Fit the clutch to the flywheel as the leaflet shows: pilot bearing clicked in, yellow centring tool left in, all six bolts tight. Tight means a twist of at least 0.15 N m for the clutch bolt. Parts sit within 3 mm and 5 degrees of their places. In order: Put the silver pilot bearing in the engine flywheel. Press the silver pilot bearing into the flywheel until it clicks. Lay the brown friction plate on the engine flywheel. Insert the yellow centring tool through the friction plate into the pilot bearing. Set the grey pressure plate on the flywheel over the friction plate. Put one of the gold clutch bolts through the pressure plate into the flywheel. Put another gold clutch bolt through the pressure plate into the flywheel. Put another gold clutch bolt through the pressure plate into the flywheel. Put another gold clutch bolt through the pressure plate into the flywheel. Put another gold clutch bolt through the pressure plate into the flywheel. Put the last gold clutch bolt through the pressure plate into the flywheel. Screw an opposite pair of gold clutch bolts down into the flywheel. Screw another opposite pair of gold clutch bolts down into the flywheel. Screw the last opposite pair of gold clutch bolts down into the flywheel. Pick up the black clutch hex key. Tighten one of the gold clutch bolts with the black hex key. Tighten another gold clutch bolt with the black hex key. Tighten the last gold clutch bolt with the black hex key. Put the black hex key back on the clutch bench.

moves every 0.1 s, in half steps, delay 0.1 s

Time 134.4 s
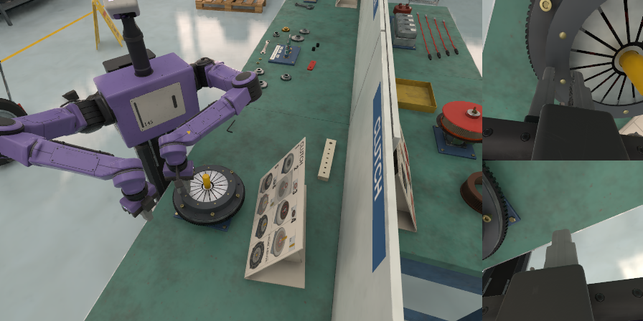C546 R424691372498600500450499413000e342616387 L444700408500600500600500508021e501632466

R647538524501436496500e637526480 L518500572502416501500e527452543
R647538524499436496500e635538487 L519500572502416501500e525454543
R645540524499438496500e635548496 L519500572502416499500e521454544
R641538525499440498500e629550507 L519500570502414499500e518452545
R631536522501444498500e623554515 L519500570502416499500e515452548
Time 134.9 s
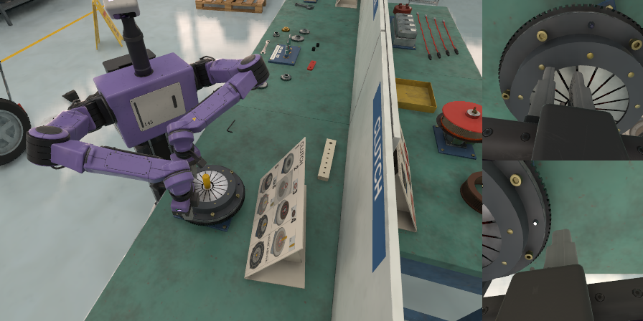C546 R454699377499600500494500400000e371621384 L448700423500600500576500565021e507621475

R607528519501454498500 L518500572500416500500e513452550
R577520514499466498500 L518500572500416500500e510454551
R543510509 L517500572502416501500
L517500570502416501500
L516508565502420499500
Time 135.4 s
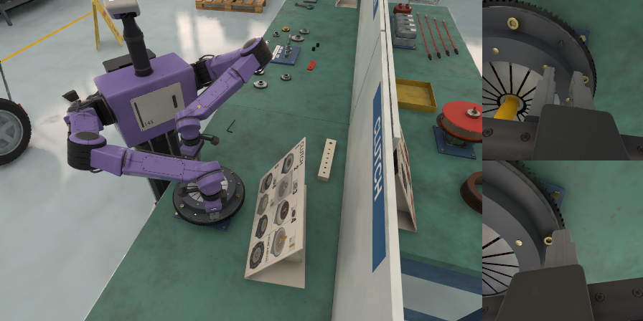C546 R472704381499600500521500402000e391630388 L451700438499600500525501597021e510611486

R501500498 L514516560502428499500e498468537
R501500498 L511524547502444501500
L509526532502462501500
L506520516500480500500
hold
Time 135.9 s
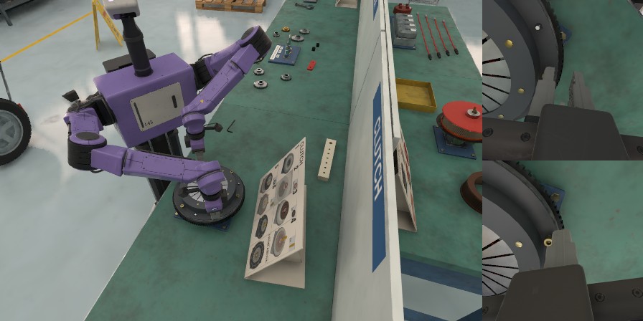C546 R473704381500600500521500402000e392630388 L454704448499600500481500598021e510605493

hold
hold
L499500502
hold
R500506500 L500506500500500500479
R499516502 L499514498
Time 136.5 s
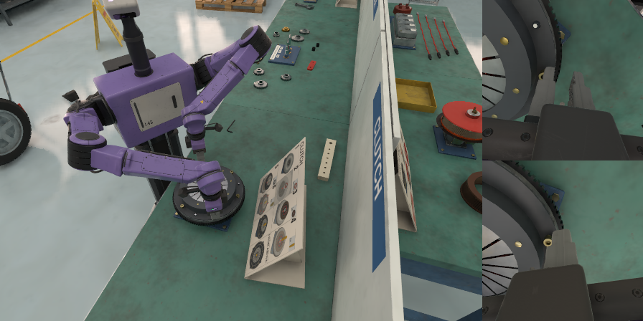C546 R473704381500600500521500402000e391630388 L454705449500600500479500598021e509605493

R501526502500498500500 L499524498
R501530502 L499530498
R502526507 L500526494
R501516517 L499516483
R489506518 L511506482
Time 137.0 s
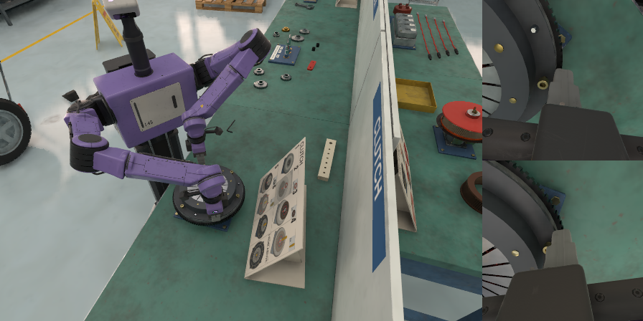C546 R473709381500600500522500402000e392632388 L454709448500600500479500598000e509607490

R462500508 L537502494
R451500496502500501500 L548500506e531510536
R462500489 L538500513e527508535
R498500493 L501498511
R538498499e534516512 L462498503
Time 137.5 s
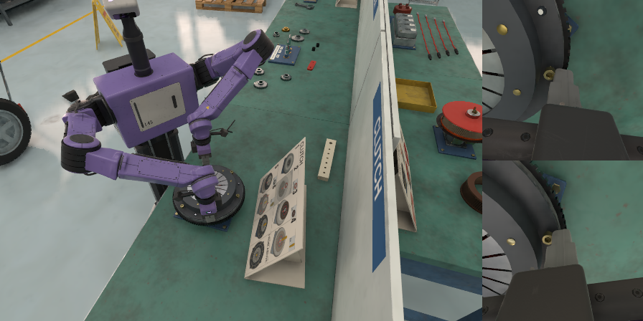C546 R468710381500600499521499402000e387630386 L459710448499600501479499598000e512608493

R551498511e545518517 L448500491
R536500521 L462500481
R499502518 L501500482
R461500505 L539498495
R449500497 L554500507
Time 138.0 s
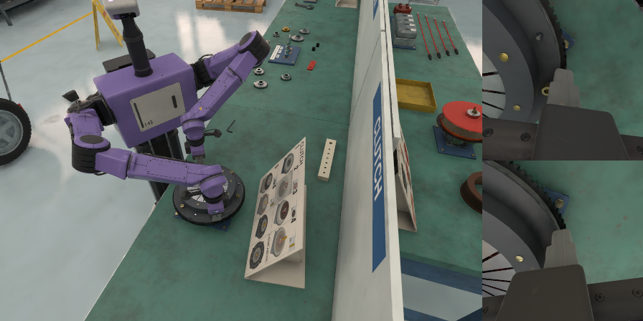C546 R473710383500600500521500402000e393632388 L453710447500600501479499598000e508607488

R459500490 L544498515
R496498491 L505498512
R536498498 L462498503e480494475
R549498510 L448500491e469496457
R536500521 L464500479e476502462
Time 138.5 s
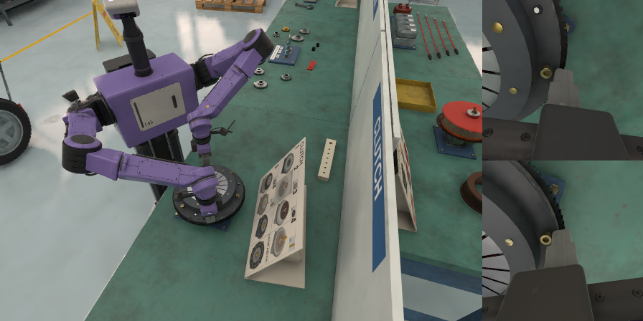C546 R469710381500600500521500402000e389631386 L457710449500600500479500598000e511607492

R499502516 L501500482e498506491
R461500505 L539500495e526510526
R447500497 L554500507e533510543
R458500488 L542500514e528504539
R496500493 L505498512e503496511
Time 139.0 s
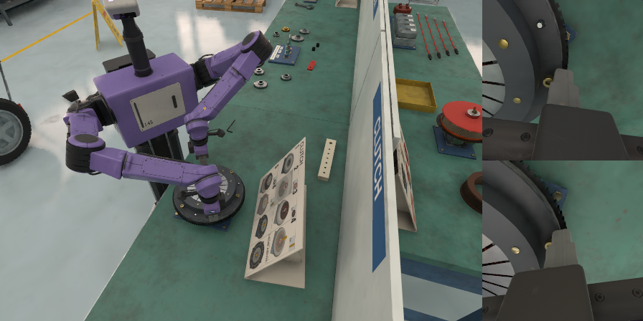C546 R469710382500600499521499402000e389631386 L457710448499600501479499598000e511608491

R536498498 L463498504e476490474
R549500510 L450500492e466492459
R536500521 L464500481e473498463
R499502518 L501500482e498506491
R461498505e459492484 L539498495e524510526
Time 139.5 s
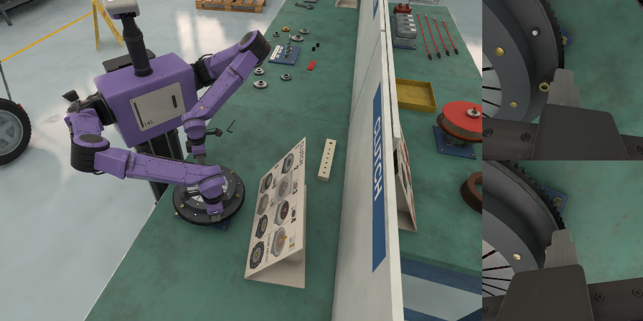C546 R473710382499600500522500402000e393632388 L453710447500600500479500598000e508607488

R447498495 L554500507e533510543
R459498490 L542498514e526504539
R496498493 L505498512e503496511
R535498500 L463498504e476490474
R549500510 L448500491e466492459
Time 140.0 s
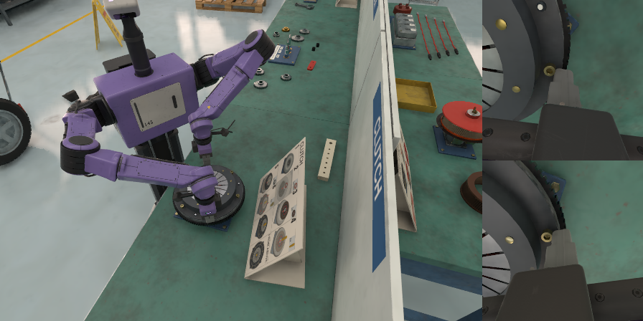C546 R468710381500600500521500402000e387631385 L459710448499600500479500598000e512608494

R536500519 L464500479e473498463
R499500516 L501500482e498506491
R461500505 L539500495e526510526
R447500495 L554500507e533510543
R457500490 L544500515e526504539
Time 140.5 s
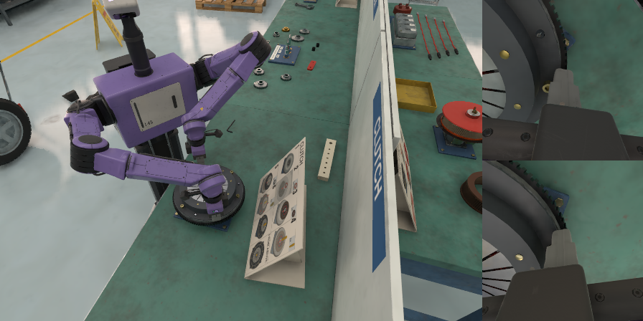C546 R471710382500600499521499402000e389631386 L456710447499600501479499598000e511608491

R496498491 L505498512e503496511
R536498498 L463498504e476490474
R549500510 L448500491e466492459
R536500521 L464500481e473498463
R499500516 L501500482e498506491
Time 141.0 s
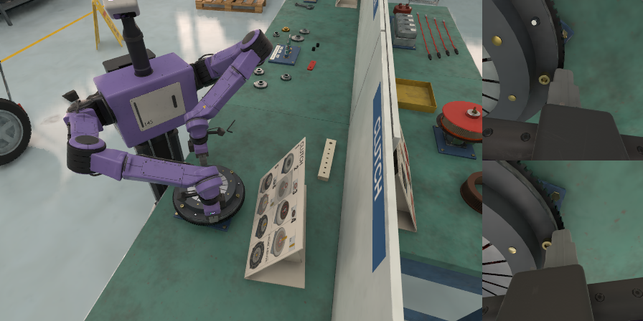C546 R472710381500600500522500402000e392633387 L455710448500600500479500598000e510607490

R460498507 L539498495e526510526
R447500497 L554500507
R458498488 L544498515
R496498493 L505498512
R536498498 L463498504
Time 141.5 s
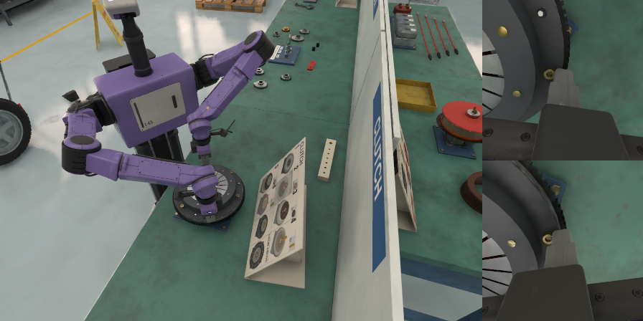C546 R468710381500600499521499402000e387631385 L459710448499600501479499598000e512609493

R549500510 L448500491
R536502519 L464500479
R499500516 L501500482
R461500505 L539500495e528514527
R445498494 L554500507
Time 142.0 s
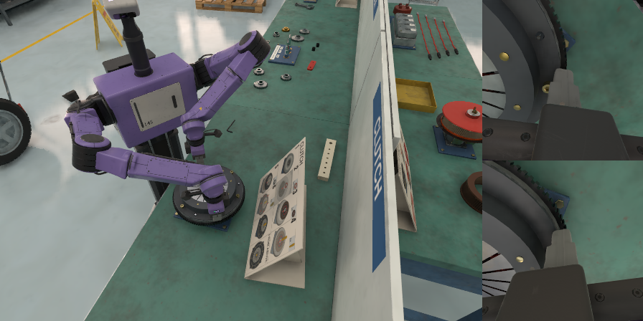C546 R474710383500600500521500402000e393632388 L453710447500600501479499598000e508607488

R457498490 L542500514
R492500491 L509498511
R534500499e535520510 L465498504
R550500508 L448500491
R536500519 L462500481
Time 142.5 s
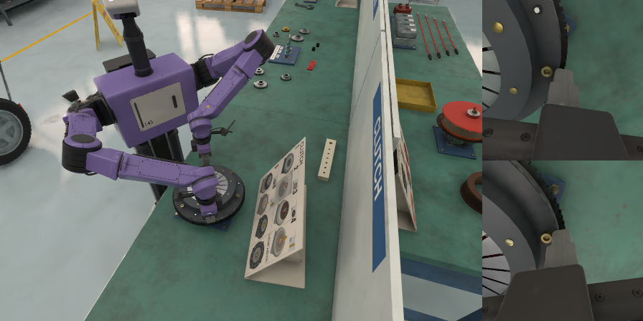C546 R469710381500600500521500402000e389631386 L457710449499600500479500598000e511608493

R499500516 L501500482
R460500507 L541500495
R446500491 L555500512e537512544
R455500476 L546500528e531504544
R477500470 L522498531e518498532
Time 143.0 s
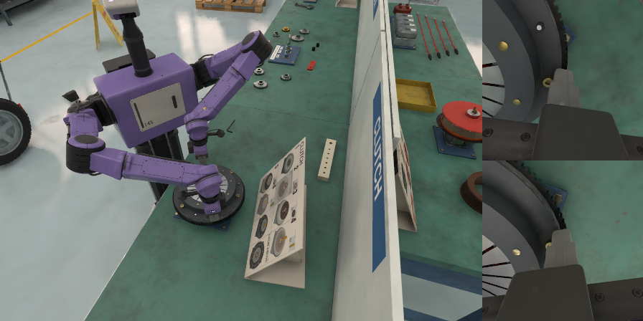C546 R470710382501600499521499402000e389631386 L457710447499600501479499598000e511608492

L503500526e506496516
R500500487502500501500 Le500498506
hold
hold
R500500500
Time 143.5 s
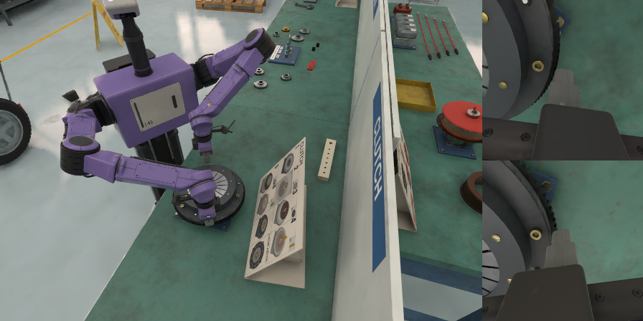C546 R467710378500600500522500402000e387632385 L459710452500600500479500598000e513608496

R498500499500498500500 L502500501
R491500502500484500500 L516500496500514500500
R482500505500464500500 L533500493500530500500
R467500507500438500500e463508485 L556498487500554500500
R455500510500418500500e452516480 L573500484500572500500
R449500510500404500500e444518479 L585500479500582500500
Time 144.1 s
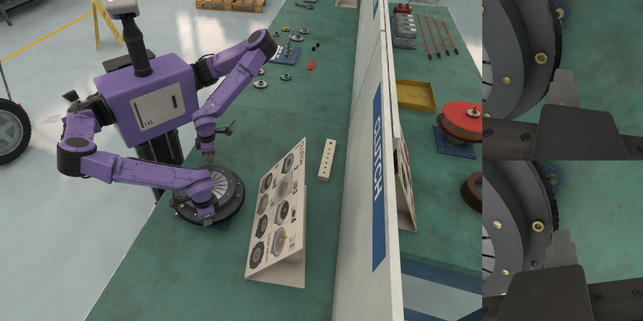C546 R465710378500600500538500408000e384632384 L464710451500600500494500600000e516610499

R449500510500400500500e443520481 L587500473501586498500
R449500512500398500500e444520484 L583500464501588498500
R448500514500398500500e446520486 L576500455501586498500
R447500516500398500500e447520489 L561500455500576500500
R451500519500398500500e448518491 L545500461500558500500
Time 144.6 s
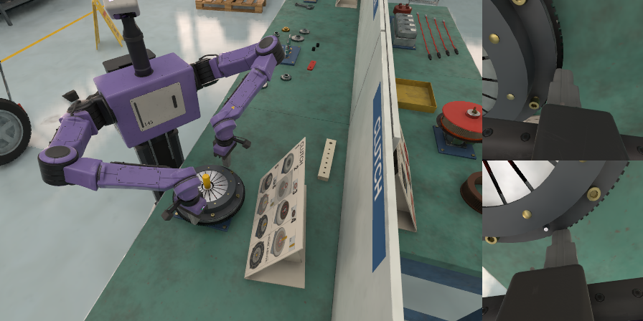C546 R454710381500600500590500456000e372636380 L481710445500600501553500585000e525621508

R452500521500398500500e454522493 L526500474498536499500
R453500526500398500500e454520495
R456500531500400500500e459520496
R461500534500402500500e463522498
R470500531500416500500
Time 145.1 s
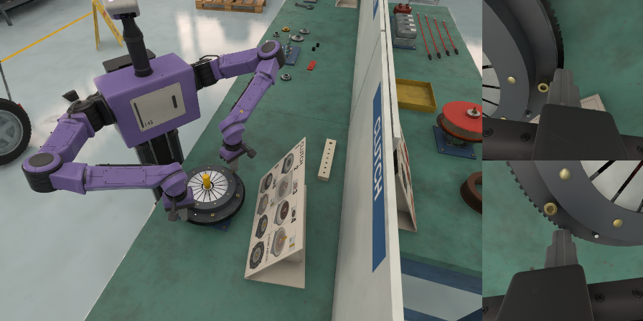C546 R444710385500600500596500528000e361640378 L487710440500600500574500568000e526624508

R478500527502434501500
R487500517502460501500
hold
R497500503500494500500
R500500500
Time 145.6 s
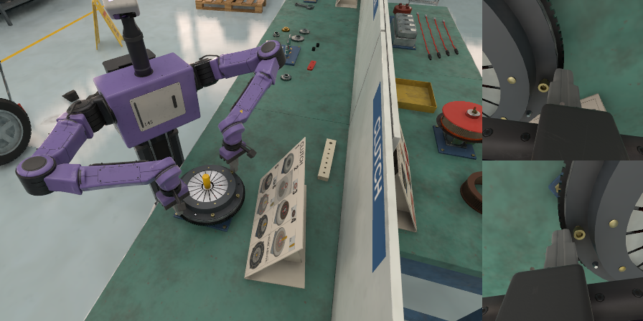C546 R439710390500600500574500567000e357643378 L487710440500600500573500568000e526624508

hold
hold
R509500505 L491500495
R513500512 L484500489
R500500529 L500500473
R478500539500500500500 L522500461
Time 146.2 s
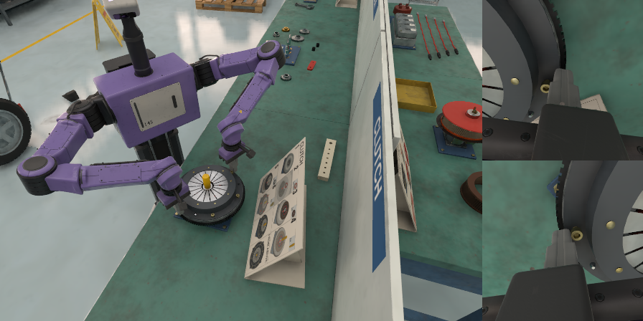C546 R440710390500600500574500567000e358642378 L486710439500600500573500568000e526624506

R471500535 L532500463
R478500517 L523498484e505512506
R505498483 L495498517e508506521
R526498460e517510499 L474498540e507500525
R536498469e530510498 L463500533e500494508
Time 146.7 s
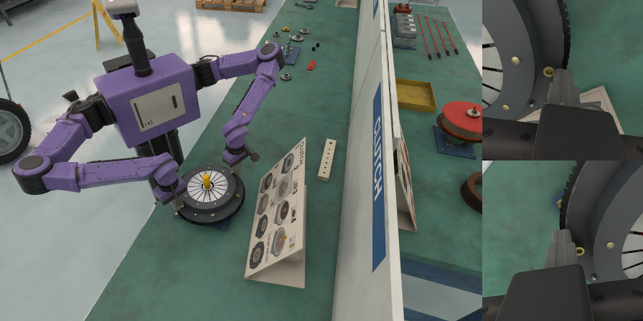C546 R436710394500600499574500567000e355642378 L490710436500600501573500568000e526625505

R528500491 L472500509e495496490
R499502525 L501500475e492500477
R475500543 L526500455e496508478
R467500540 L533500460
R475500520 L524500482
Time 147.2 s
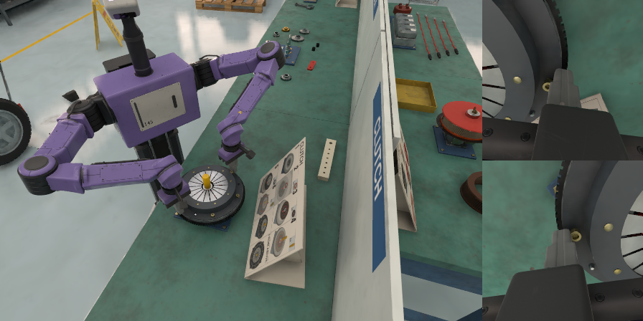C546 R439710392499600499574501567000e358642378 L488710438501600501573499568000e525624505

R503500484 L495498517
R526500460 L474498540
R536500469 L465500534
R529500494 L473500507
R499500525 L501500475
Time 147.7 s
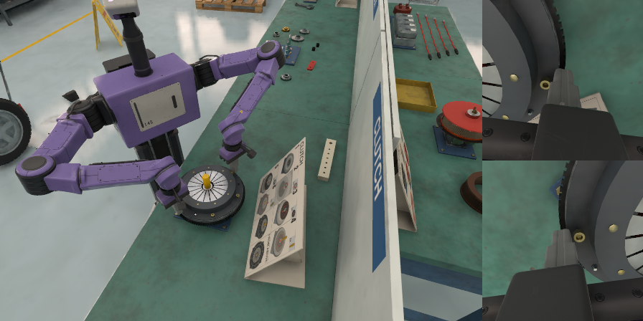C546 R440710390500600500574500567000e358642378 L487710439500600500573500568000e526624507

R474500545 L526500455
R465500542e470502502 L535500460
R475500520 L524500482
R503498484 L497498516e507506519
R526498460 L474498540e506502523
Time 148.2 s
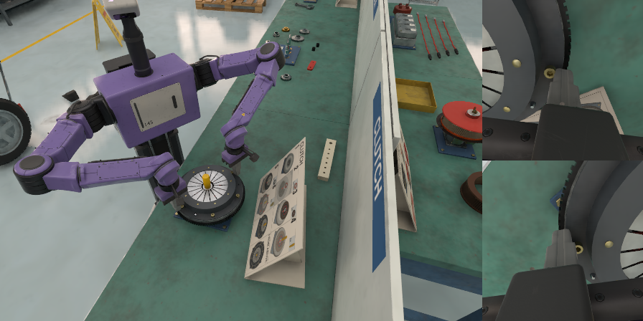C546 R436710394500600499574501567000e355642378 L490710435500600501573499568000e525624505

R536500469 L463498533e503498511
R529500494 L472500509
R501500525 L501500475
R475500543 L526502455
R465500542 L535502458
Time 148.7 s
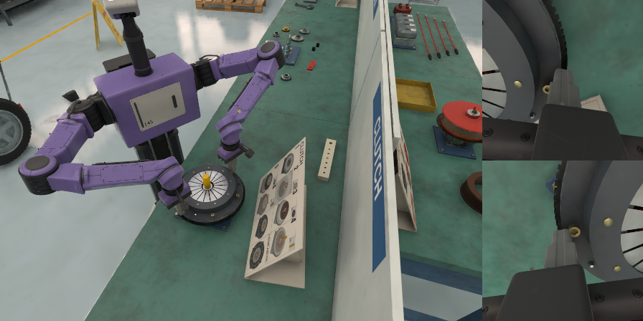C546 R441710390499600499574501567000e359642378 L486710439500600501573499568000e525624506

R473500521 L524502482
R503500484e498510499 L497500518
R526498460 L474500540e505500524
R536500469 L463498533
R529500494 L473500507
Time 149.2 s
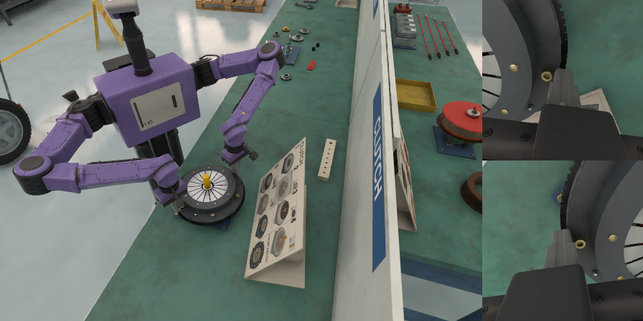C546 R438710391500600500574500567000e356642378 L489710438500600500573500568000e526624506

R501498525 L501500475
R475498543 L526500455
R465500540 L535500460
R473498519 L525500480
R502498486 L497500518
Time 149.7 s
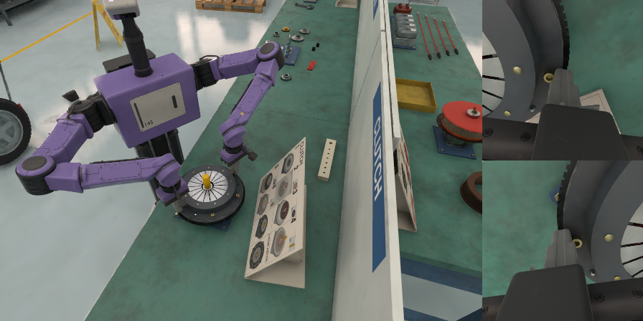C546 R437710394499600499574501567000e356642378 L489710436501600501573499568000e525624504

R526498462 L474500540e506500523
R536500469 L463500533e502498509
R529500492 L472500509e496498491
R501500525 L501500475e495502480
R474500545 L526500455e495506476
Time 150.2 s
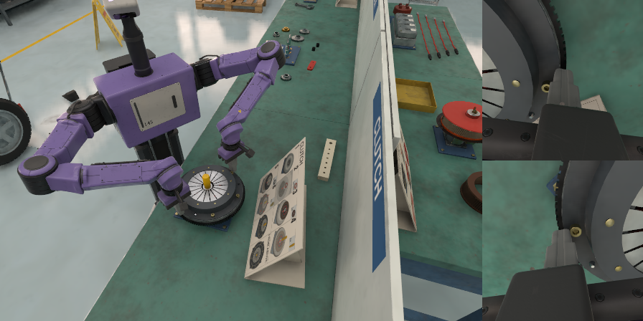C546 R441710390500600500574501567000e359642378 L486710440500600500573500568000e526624507

R465500542 L535500460e500510487
R473500519 L524500482e503508503
R503500484 L497498518e505504518
R526500460 L474498540e505498524
R536500469 L463500533
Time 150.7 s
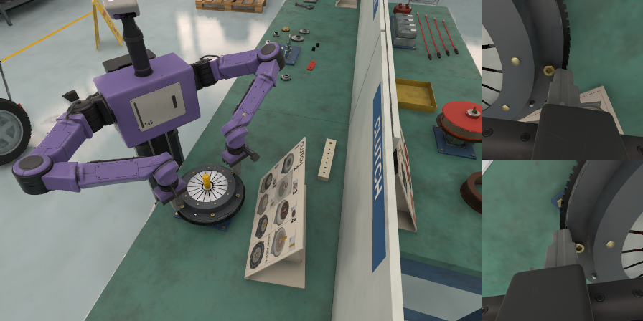C546 R436710393500600499574500567000e355642378 L490710436500600501573500568000e526625505

R529500494 L473500507
R500500527 L501500475
R474500545e483500501 L526500455
R465500542 L535500460
R475500520 L527500481
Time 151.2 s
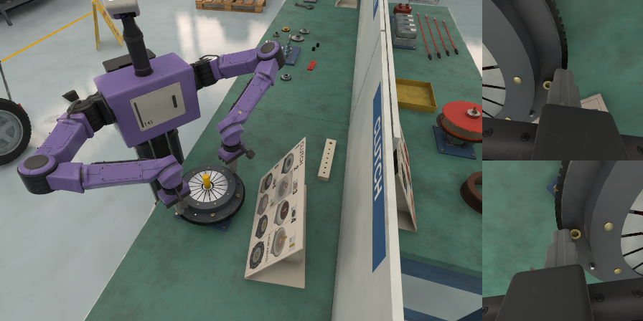C546 R439710392499600498574502567000e358642378 L487710438500600501573499568000e525624505

R502500486 L502500509
R526500462 L477500537
R536500469 L465500534
R527500493 L472498509
R499500525 L499500475e496504478
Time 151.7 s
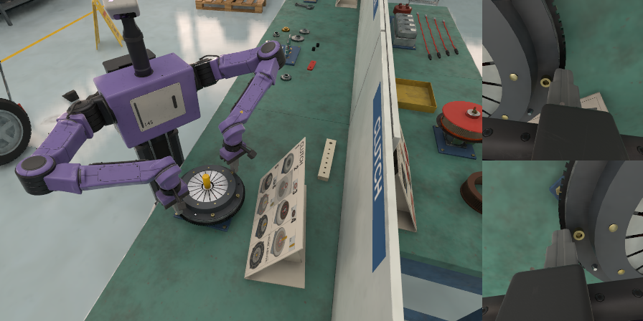C546 R440710390500600500574500567000e358642378 L487710439500600500573500568000e526624507

R473500542e479500500 L527500456e498512479
R460500536e464506502 L542500462
R458502517 L547500481
R470502497 L530500503
L516500511
